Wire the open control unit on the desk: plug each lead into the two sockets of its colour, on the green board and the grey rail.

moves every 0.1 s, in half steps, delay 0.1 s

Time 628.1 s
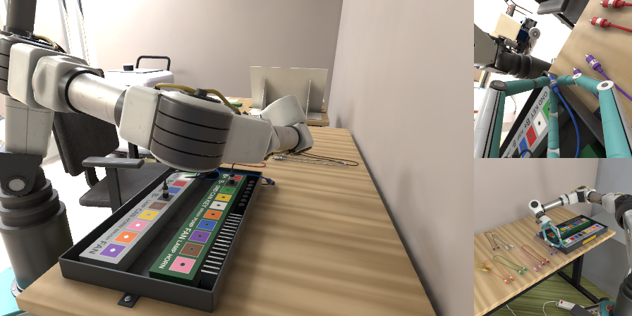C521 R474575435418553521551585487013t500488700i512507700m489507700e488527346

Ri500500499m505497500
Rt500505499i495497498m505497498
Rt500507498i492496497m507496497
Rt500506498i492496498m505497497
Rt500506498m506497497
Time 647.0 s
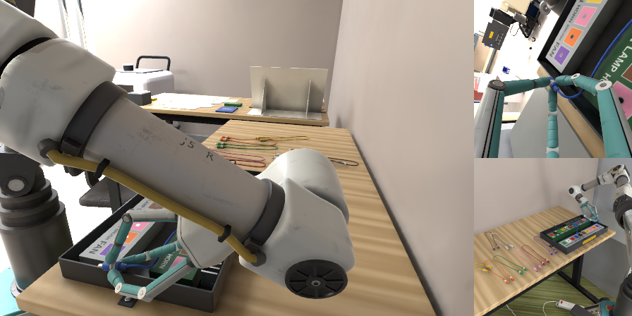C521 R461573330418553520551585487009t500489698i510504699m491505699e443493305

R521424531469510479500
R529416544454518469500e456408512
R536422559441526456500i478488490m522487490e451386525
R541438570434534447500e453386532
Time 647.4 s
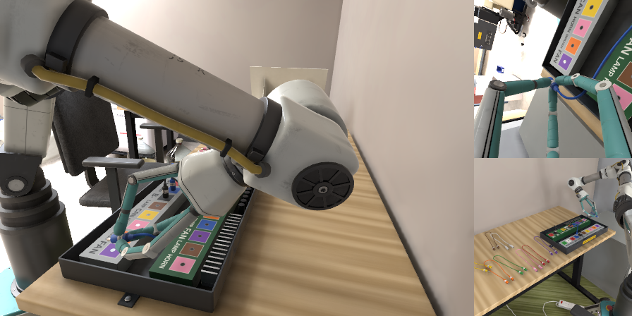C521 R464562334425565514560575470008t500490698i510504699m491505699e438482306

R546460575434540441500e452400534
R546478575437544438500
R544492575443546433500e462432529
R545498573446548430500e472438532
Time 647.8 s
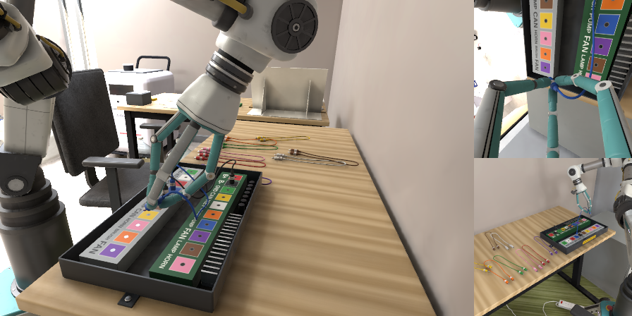C521 R474554345454589495567531433008t500490698i510504699m491505699e432464313

R543504572453548429500e482436540
R541514571461546429500e501436553
R537530564470538439500i477489490m522488490e518456545
R531542551479530450500e534474537
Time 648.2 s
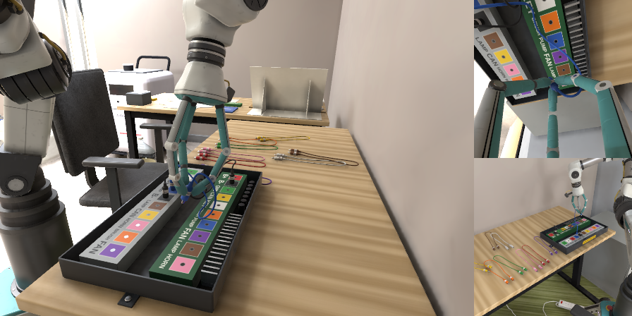C521 R484555356491596473547480414008t500490698i510504699m491505699e432451322

R522550533488520466500e535490527
R512550519494510481500
R505542510499504491500
R502532505
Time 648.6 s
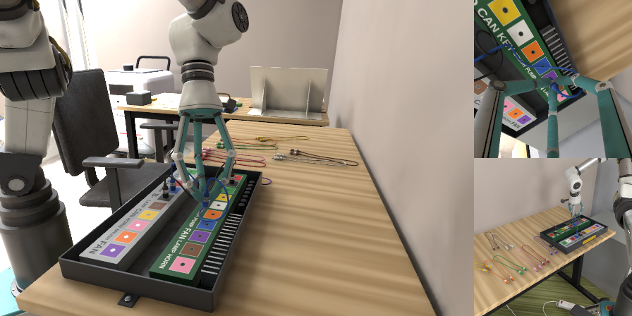C521 R489563362509592463527462412008t500490698i510504699m491505699e441448330

hold
R501508503
hold
hold
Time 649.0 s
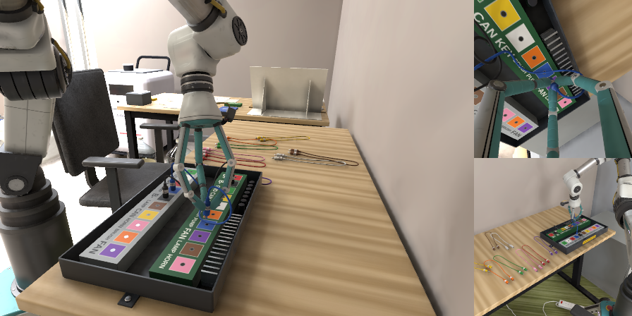C521 R490567363511592463526462411008t500490698i510504699m491505699e444449330

R498512506500498489500
R493522508500494481500
R493526508501494484500
R496522505501496490500
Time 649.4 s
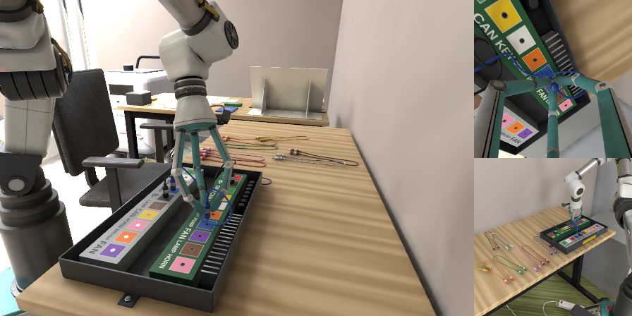C521 R489569363518591464525460412008t500490698i510504699m491505699e443449330

R499516502
R500512500
R503508503
R507506505t500514495i476490489
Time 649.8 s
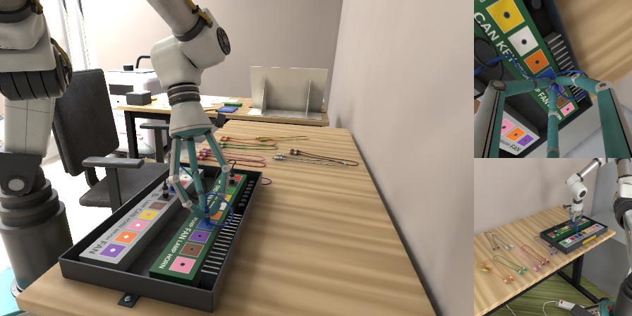C521 R489571363521591464525460412008t500490698i510505699m491505699e443449329

R506506508
R501508509
R495508507
R495508502
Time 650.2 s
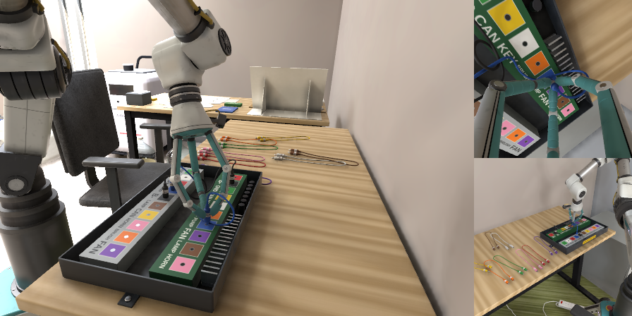C521 R489571364521591464525460412007t500491698i510505699m491505699e444450330

R499506497
R503506497
R504508499
R504510506t500513496i478488490m523488490
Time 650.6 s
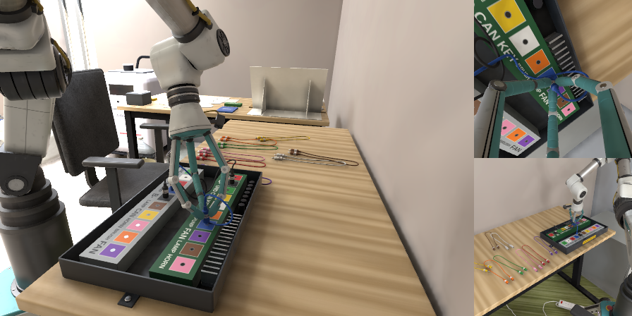C521 R489572363521591464525460412008t500491698i509506699m491505699e444450329

hold
hold
hold
R501510503
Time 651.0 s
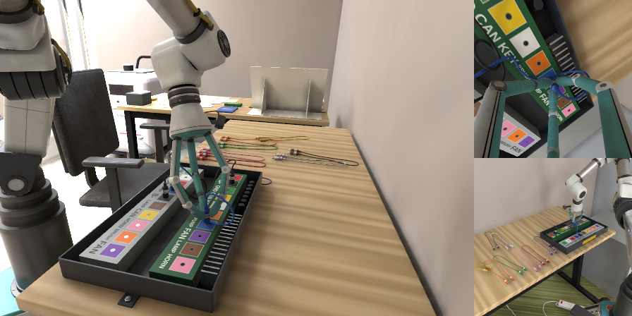C521 R489572364521591464525460412007t500491698i509505699m491506699e445450330

hold
R501512503
R502512501
R504512501
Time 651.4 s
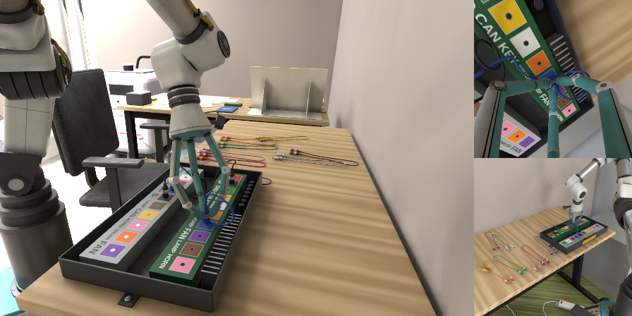C521 R489572364521591464525460412007t500491698i510506699m491506699e445450330

R504514501
R503518503499500502500
R501520504
hold
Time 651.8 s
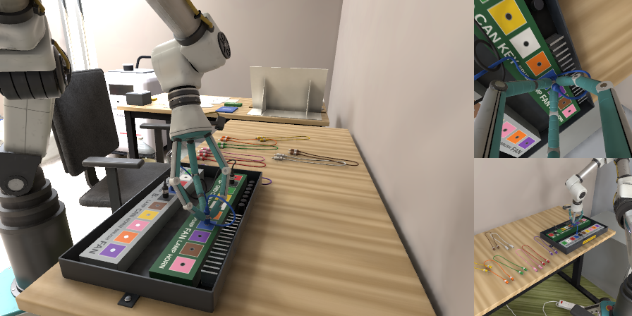C521 R489573364521591464525459412007t500492698i510506699m492507699e445450330

R501516503t500510497i476488490m522485490
hold
hold
R501510503t500505499i488494496m511492496
R501504503t500499500i500499500m501500500
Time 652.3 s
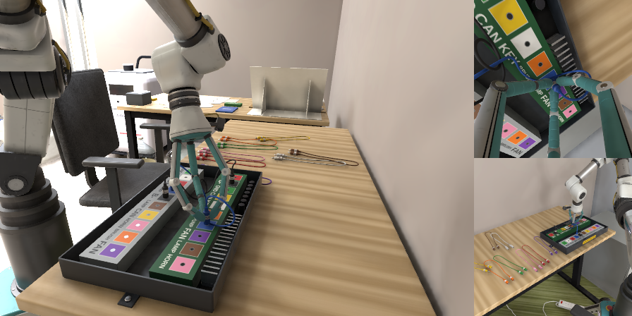C521 R489573364521591464525459412007t500493697i510507699m492508699e446451330

Ri501500500m499500500
R502502501502500501500t500498500i501500500m499500500
R504494499511500506500t500498500i501501499m499501499
R506486496521502512500t500497500i502501499m498501499
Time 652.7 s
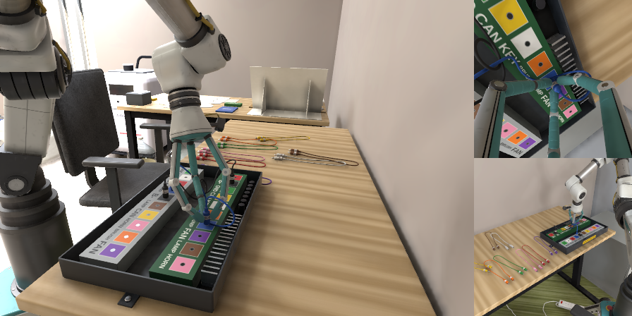C521 R489573364520591464525460412011t500491697i512507700m489509700e446451330

R508476490537504521500t500497500i502502500m498502500
R508472488548502527500i501501500
R512474491546502525500t500497501i501501501m498500501
R511482493538500519500t500496501m498499500
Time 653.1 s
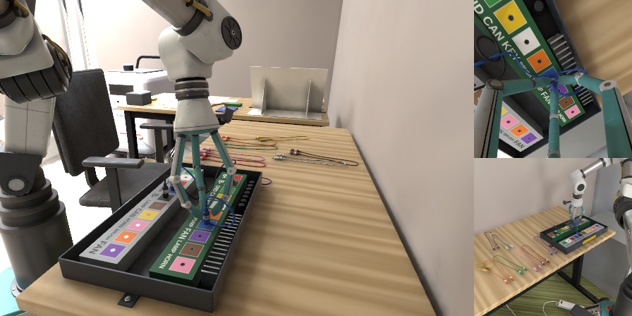C521 R489570363509598483527481406017t500488697i514509699m487510699e432456318

R507490498521500512500t500496501m498499500
Rt500497501i501500500
Rm499500500
hold
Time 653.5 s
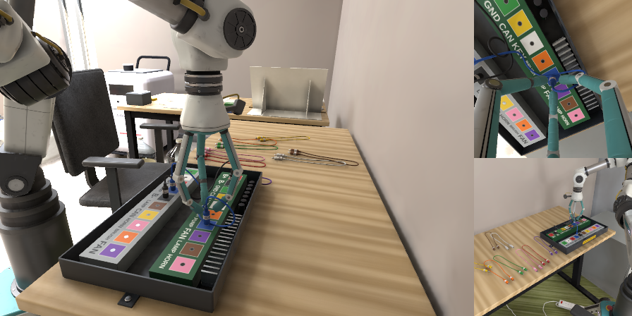C521 R490567363501600501528500404022t500483699i515509700m485509699e426462312

hold
hold
R499504502497500501500t500502500i498498500m502498500
Rt500504500i496497500m504497500
Rt500504500i496497500
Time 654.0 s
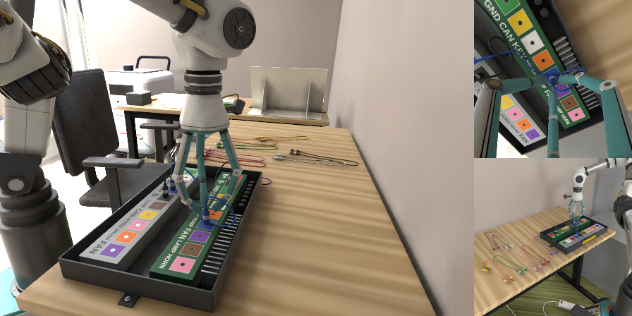C521 R489567363500600500528500404020t500484699i515508700m486508699e426462312

Rt500504500i495498500m504498500
Rt500504500i496498500m504498500
Rt500500501i499500500m501499500
Rt500504499i494496498m506496498
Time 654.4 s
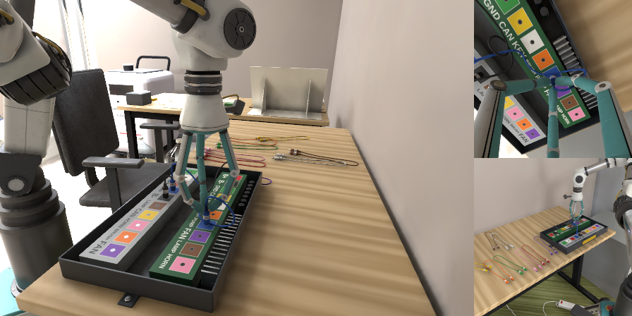C521 R489567363500600499528499404008t500489699i509505700m491505699e427462312

Rt500502500i499499500m501499500
Rt500503499i496498499m503498499
Rt500506498i492496497m508496497
Rt500500501i500501501m499501501
Ri501501501
Rt500498501
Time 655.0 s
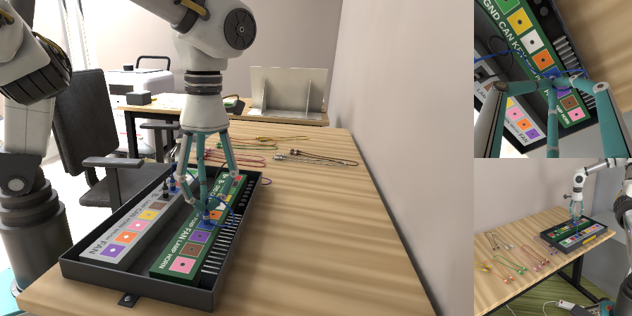C521 R489567363500600499528499404003t500492699i507504700m493504699e427462312

Ri501500500
hold
R501504504i500500499
R502506505
R502510505
R502510505
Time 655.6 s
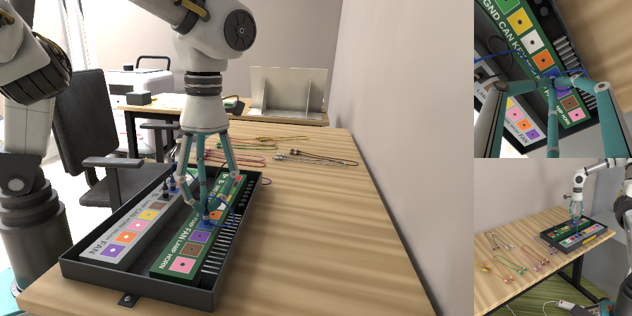C521 R489568363500600499528499404006t500491700i508505699m492505700e427462312

R502510505
R501510504m501500500
R501510504m502499499
R501510504i499500501
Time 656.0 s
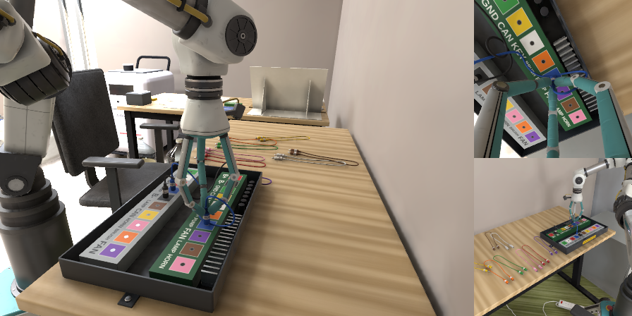C521 R489569363500600499528499404007t500491700i508505699m491505700e428463312

R503512503
R503514503t500501500
R503516503
R501518503
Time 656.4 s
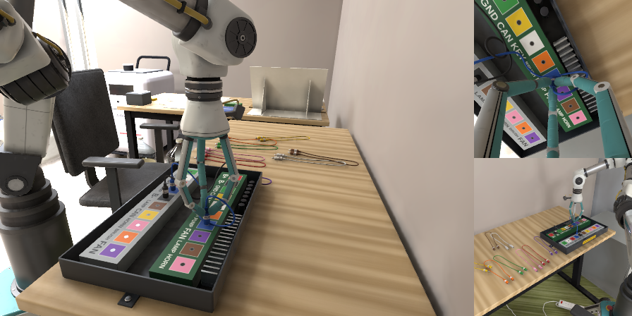C521 R489570363500600499528499404007t500490700i508505699m491505699e428463312

R501520503m503499500
R501522503t500501499i498499500
R503516503t500502499i496498499m505498499
R501512503m506498499
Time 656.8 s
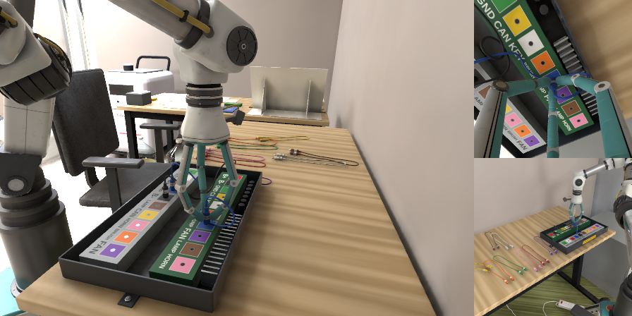C521 R489572363500600499528499404010t500490700i510506701m489506700e429464312

R501512503i495498498m506497498
R501512503i494498498m507497498
Rt500503499
Ri494498498m507497498
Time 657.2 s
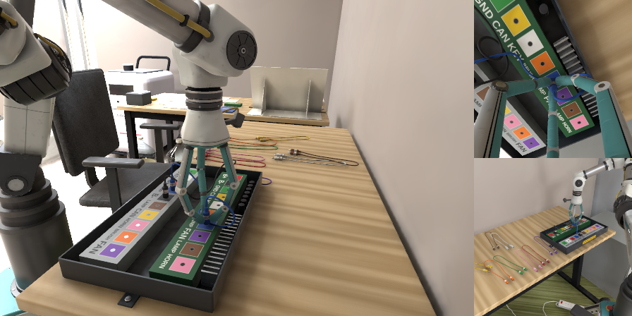C521 R489573363500600499528499404009t500490700i510505700m490505700e430464312

Ri493498498m508497498
hold
Ri492497497m509496497
Rt500500499i495499497m506498497
R501504503t500493499i501502497m500501497
R501500503t500492500i502503498m499502498
R501496503t500493500m498502498
R501488503i503502500m498502499
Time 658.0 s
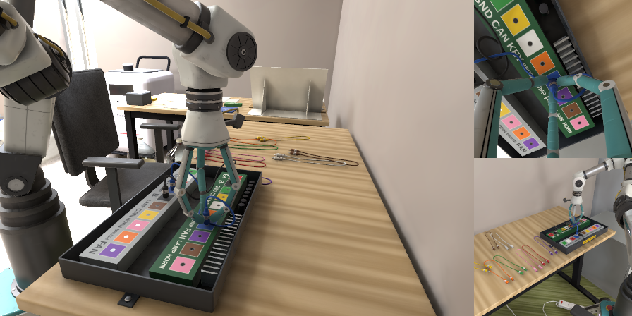C521 R489573363500600499528499404016t500483699i512507698m489507698e430464312

R501474503t500500501i503501501m497502501
R503464503i503501502m497501502
R503470503e471482503
R501484503m499500501
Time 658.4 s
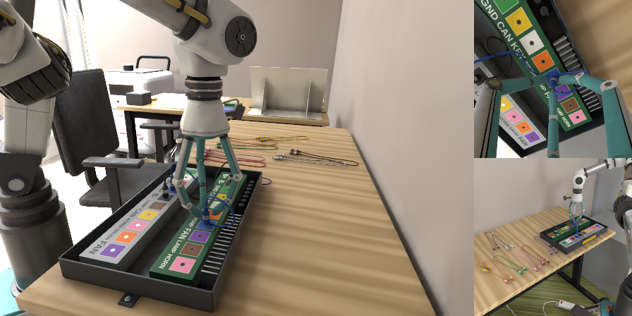C521 R489568363500600499528499404022t500482700i515509699m485509699e428463312

R501498503
hold
hold
R501514503
R501526503
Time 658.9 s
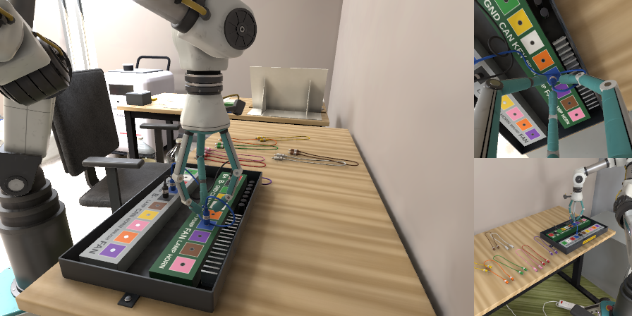C521 R489567363500600499528499404023t500482700i516509700m485509700e427461313

R501534503502500501500
R503534503
R503524503
hold
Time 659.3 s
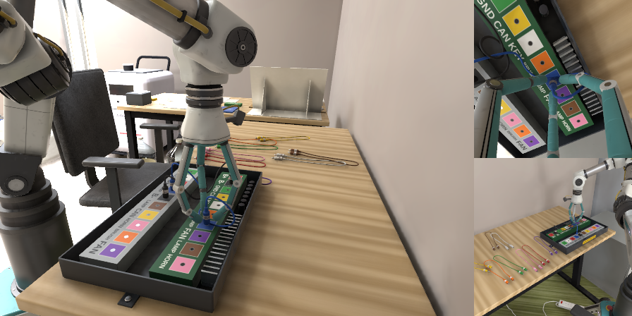C521 R489573363500600500528500404023t500482700i516509700m485509700e429464312

hold
Rt500504500i497498500m503498500
Rt500506500i495497500m505497500
Rt500506500i495497500
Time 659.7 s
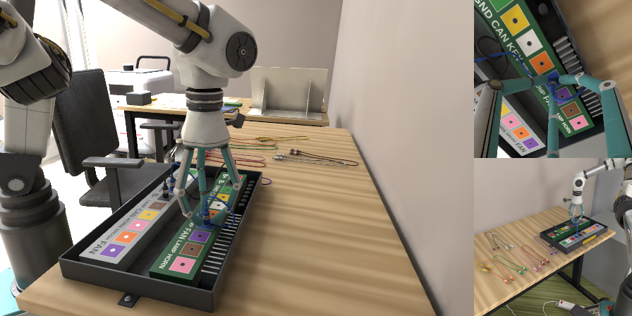C521 R490573363500600500528500404019t500485700i514508700m486508700e429464312

Rt500506500i495497500m505497500
Rt500502500i495497500m505497500
Rt500501499i499499499m501500499
Rt500510497i490494496m510494496
Rt500517494i482489492m518489492
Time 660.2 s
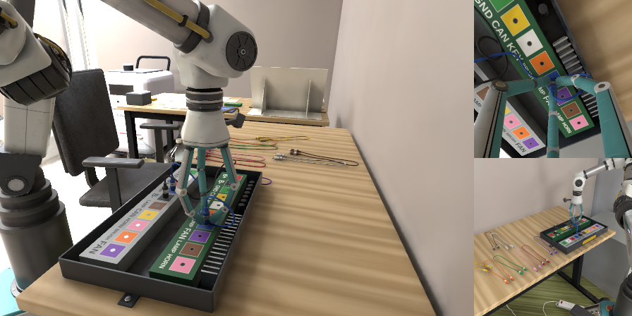C521 R489573363500600500528500404010t500488700i510506700m490506700e429464312

Rt500521492i476486489m524486489
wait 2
Rt500514495i484490493m517490493
hold
R501496503
R501492503
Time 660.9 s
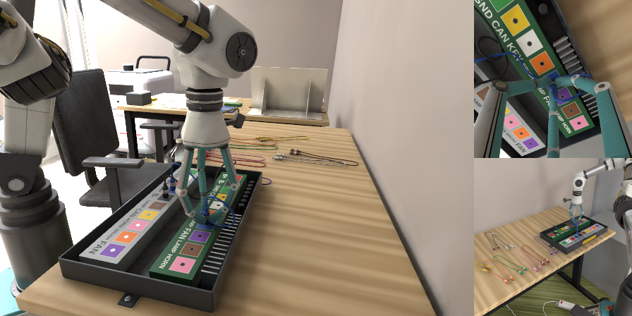C521 R489573363500600500528500404008t500490700i508506700m491506700e429464312

R501486503
R501480503t500516494i481488491m519488491
R501474503t500518493i478487490m521487490
R501476503t500516494i481488491m519488491
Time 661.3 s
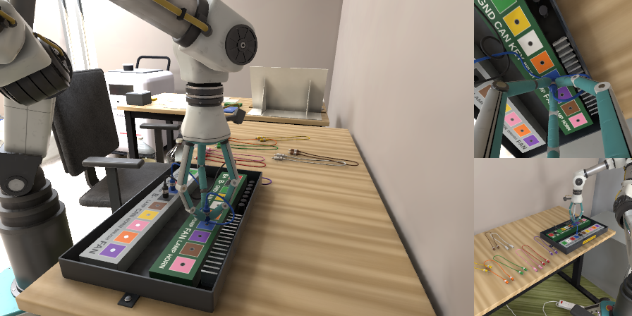C521 R490571363500600500528500404007t500491700i509506700m491506700e428463312

R502480505t500514495i483490493m517489493
R502482505
R501488504
Ri483489492m517489492
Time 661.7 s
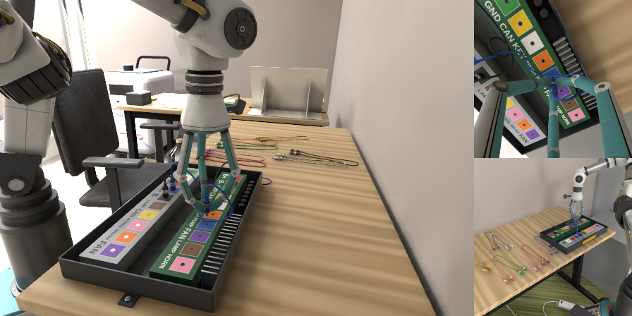C521 R490567363500600500528500404008t500491699i508506700m491506700e426462312

R501500503
hold
hold
R501510504496500501500
R502520505494500500500
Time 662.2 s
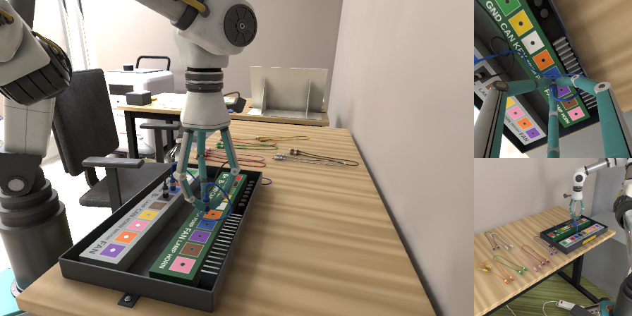C521 R490566363500600500528500404007t500491699i508506700m491506700e426462312

R502528507491500501500
R502528507492500499500
R500526506494500500500
R501522504
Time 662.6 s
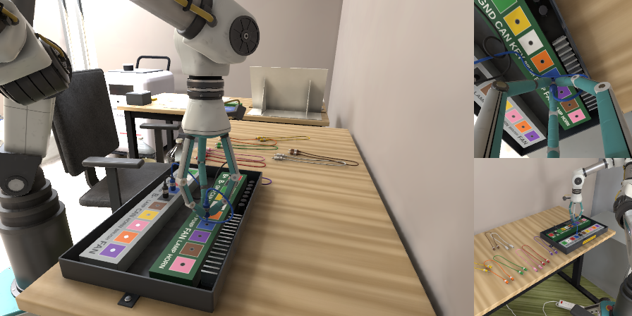C521 R490570363500600496528496404007t500491699i508506700m491506700e430462313

R500514500
R500510500
R502508501t500515495i482489492m518488492
R506508502t500517494i480488491m520487491
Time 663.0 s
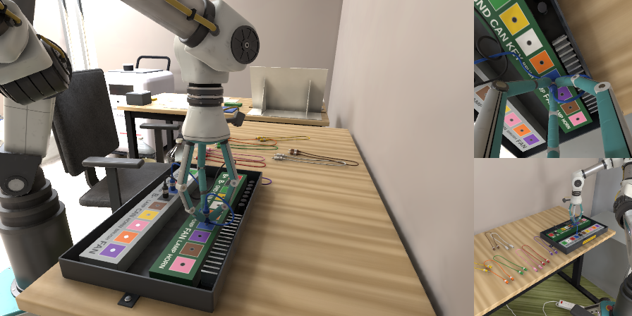C521 R489572363500600495528495404007t500491699i508506699m491506700e432462313

R507508505t500519493i478486490m522486490
R504508508i477486489m523485489
R499508508
R496508505
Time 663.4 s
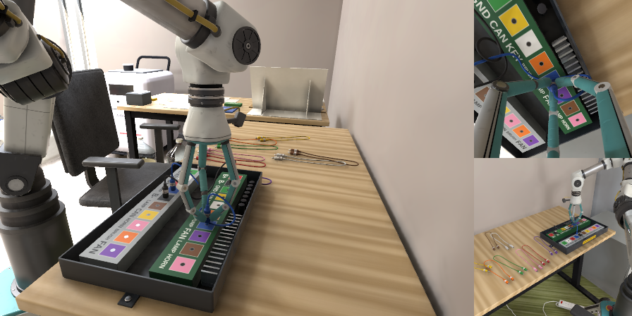C521 R490573363500600495528495404007t500491699i508506699m491506700e432463313

R496508501
R499508497
R503508499
R503510503
